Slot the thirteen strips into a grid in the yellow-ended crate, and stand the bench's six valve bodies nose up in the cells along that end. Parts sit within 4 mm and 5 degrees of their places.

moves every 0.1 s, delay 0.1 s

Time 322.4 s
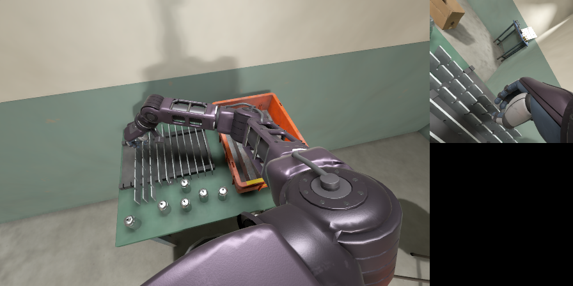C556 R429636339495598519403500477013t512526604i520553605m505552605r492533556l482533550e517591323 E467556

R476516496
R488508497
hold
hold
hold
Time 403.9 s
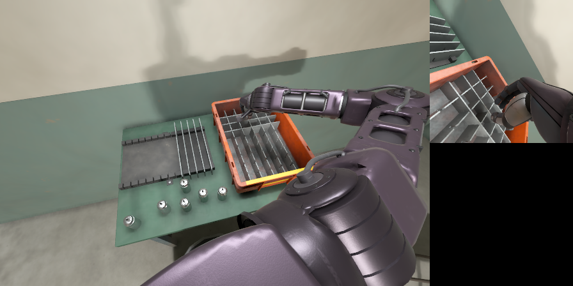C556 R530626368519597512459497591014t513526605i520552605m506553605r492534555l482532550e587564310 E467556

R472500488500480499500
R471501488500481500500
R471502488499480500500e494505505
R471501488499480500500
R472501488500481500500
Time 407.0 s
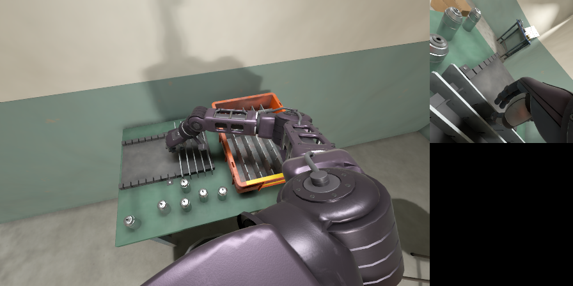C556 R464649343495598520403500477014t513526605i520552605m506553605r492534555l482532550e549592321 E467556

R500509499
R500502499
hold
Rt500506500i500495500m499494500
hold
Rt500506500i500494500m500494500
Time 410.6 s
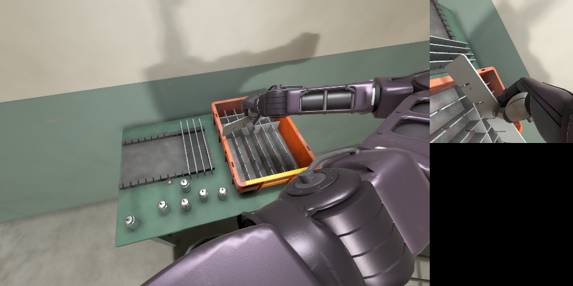C556 R535618359519596519454492588000t513534605i520544606m505545606r492535548l482534543e594549304 E467556

R509499502
hold
hold
R498500499
R498501499501500499500
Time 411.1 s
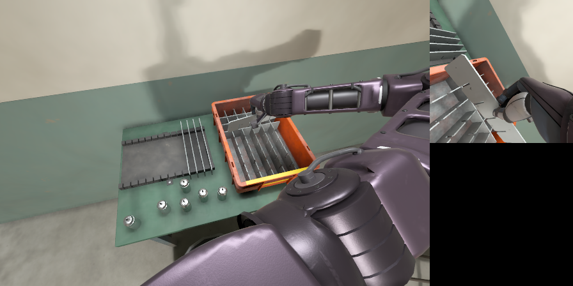C556 R539618360520596518459492591000t513534605i520544606m505545606r492535548l482534543e594548303 E467556

R498507499502499498500
R497514499503498497500
R497521499503498497500
R497525499502500497500
R498527501501506499500
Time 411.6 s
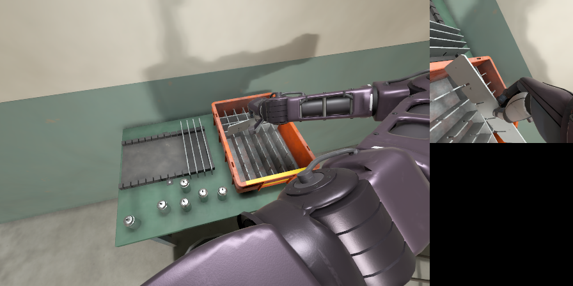C556 R538624360524595522457490590000t513534605i520544606m505545606r492535548l482534543e592554305 E467556

R498527502500511500500
R498522502500513500500
R498515502500511499500
R499512501500507499500
R499513500
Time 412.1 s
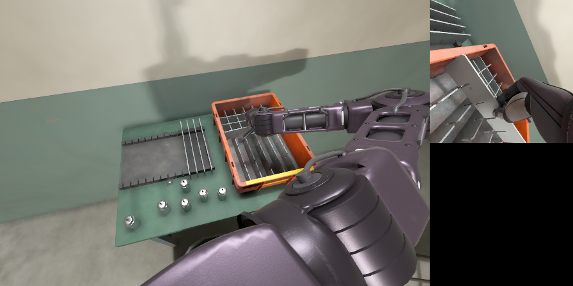C556 R538636361528594517474490596000t513534605i520544606m505545606r492535548l482534543e588566308 E467556

R499516499
R499517499
R499516499e496507502
R499512499
R499507499
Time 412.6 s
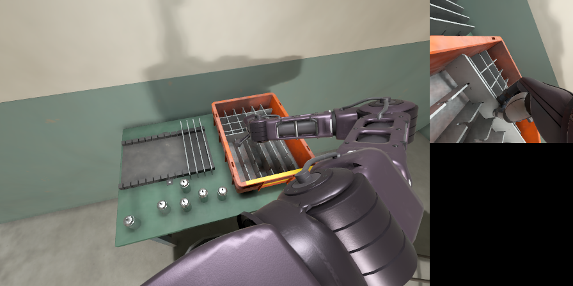C556 R538644361529594517475490596000t513534605i520544606m505545606r492535548l482534543e586571309 E467556

hold
hold
R499499500
R499500500
R499504500
R499508499
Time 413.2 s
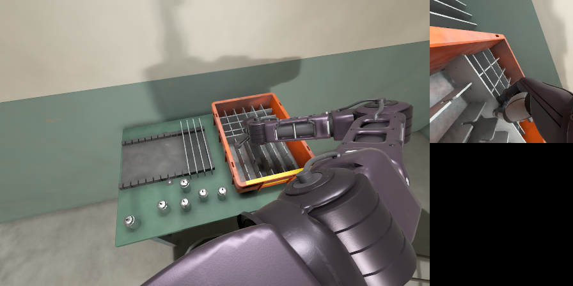C556 R538646361528594517475490596000t513534605i520544606m505545606r492535548l482534543e586572309 E467556

R499511499500500501500
R500511499t501508497i499495498m500495497r500501499l500501500
R500507499t500503499i500498499m500498499r500501500
R499502500t500499500i500501500m500501500r500499500l500499500
Rt500497500i500504500m500504500r500499500l500499500
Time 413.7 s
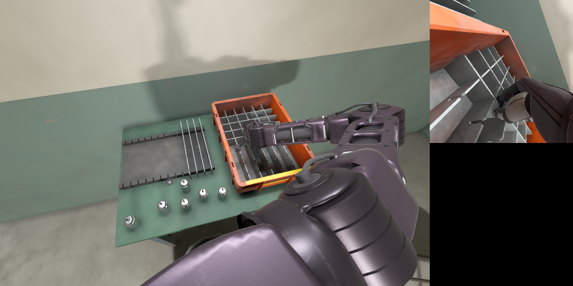C556 R538650361527595517475490596000t512533605i521545606m505545606r492535547l482534543e585574309 E467556

Rt500495500i500505500m500506500
Rt500493500i499508500m500508500r500500503l500500503
Rt500495500i499506500m500505500r500499503l501499503
Rt500498500i500503500r499501505l501500505
Rr500500504
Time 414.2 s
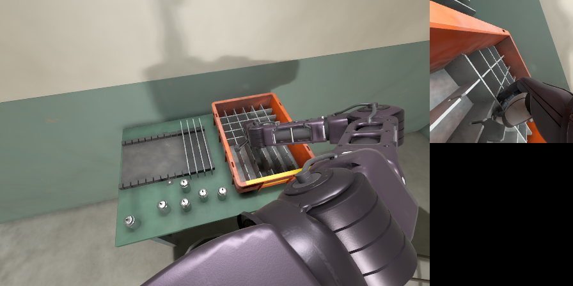C556 R538651361528595517475490596014t512526605i520553606m505553606r492534550l482533546e585574309 E467556

hold
Rr500499503l500500502
Rr500500502
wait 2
R500489499
R500476499
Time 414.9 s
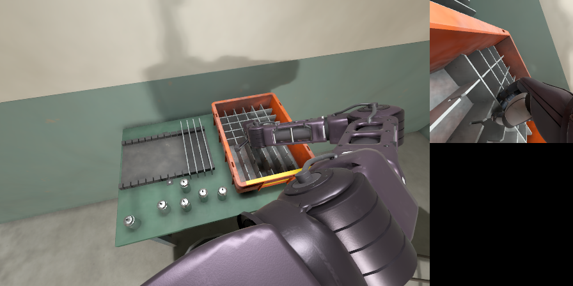C556 R538650361528595517475490596014t512526605i520553606m505553606r492534555l482533550e585573309 E467556

R499461499
R498452499500499500500
R492453497500496500500
R486463495499493499500
R482477495499487499500
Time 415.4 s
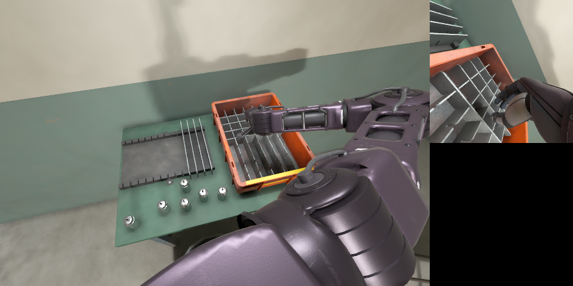C556 R536629360527595518471490595014t512526605i520553606m505553606r492534555l482533550e589561308 E467556

R480490495498483500500
R477498494498481500500
R475500493498481499500
R473501493498480499500
R473501493498480500500
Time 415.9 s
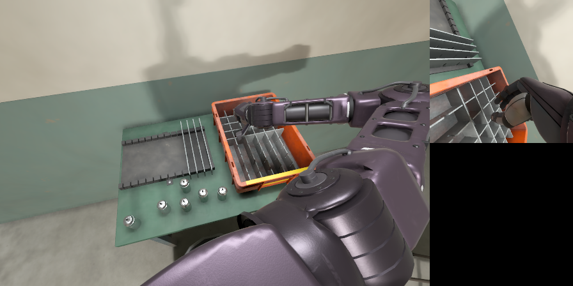C556 R524626357522595523443494582014t512526605i520553606m505553606r492534555l482533550e588562309 E467556

R475501493498481500500
R475501493498481500500
R475501493498481500500
R474501493498480500500
R474501493498480500500
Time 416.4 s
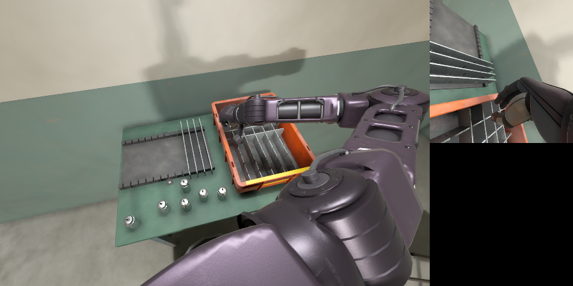C556 R511626354514596525418497557014t512526605i520553606m505553606r492534555l482533550e585566311 E467556

R474501493498480499500
R475502493498481499500
R474502493498481500500
R475503493498481500500e486505510
R475505494498481500500
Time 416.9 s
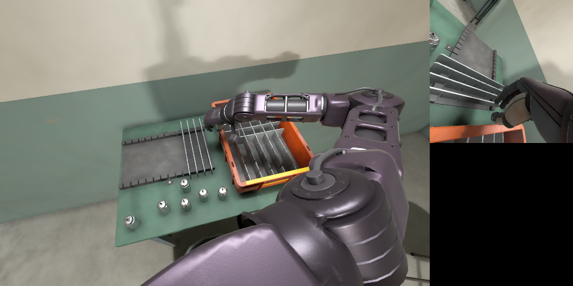C556 R498627351505597525403499525014t512526605i520553606m505553606r492534555l482533550e579570316 E467556

R470509493498480499500
R464514491498480499500
R459520489498481499500
R459524489499482500500
R466521491499485500500
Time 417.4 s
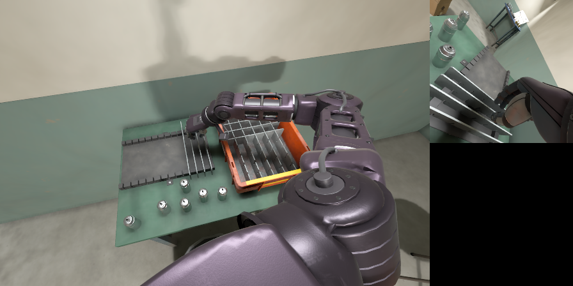C556 R480635346498598522400500490014t512526605i520553606m505553606r492534555l482533550e563580323 E467556

R476516493499489500500
R488508496
R496502497500498500500
hold
hold
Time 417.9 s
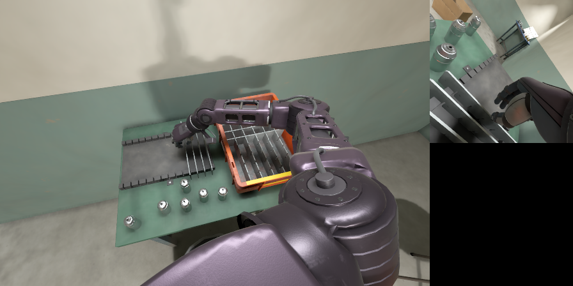C556 R471641344495598520403500477014t512526605i520553606m505553606r492534555l482533550e557583324 E467556

R499506499
R499512500
R499518500
R499521500
R499520499
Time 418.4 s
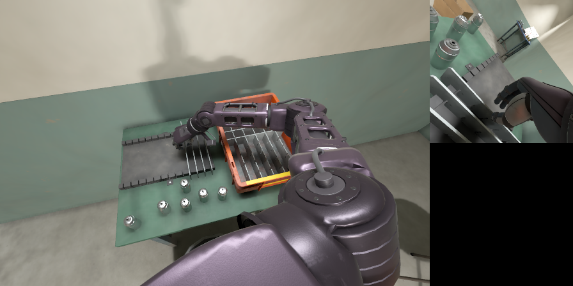C556 R471647345495598520403500477014t512526605i520553606m505553606r492534555l482533550e555586323 E467556

R499515499
R499508499
hold
hold
Rt500507500i500494500m500494500
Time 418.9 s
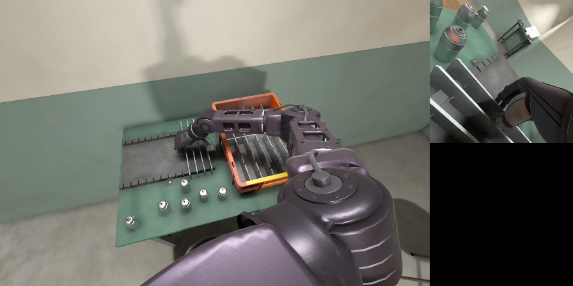C556 R471652345495598520403500477014t512526605i520553606m505553606r492534555l482533550e554588322 E467556

hold
Rt500507500i499493500m500494500
Rt500507499i499493499m500494499
R500498499t500503499i500496499m500498499
R500490499t501507497i499497498m500498498r500500499
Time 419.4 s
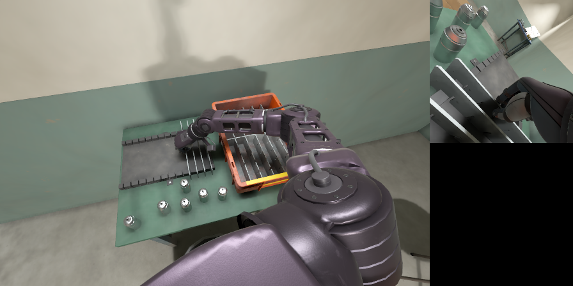C556 R471652345495598520403500477000t512533605i520545606m505546606r492534555l482533550e554588322 E467556

R499479500t501511496i499496498m500497498r500500497l500500498
R499464499
R500452499t501509497m500496498l501500498
R503447499r500500498l501500498e511474508
R506448499500501500500r500500498
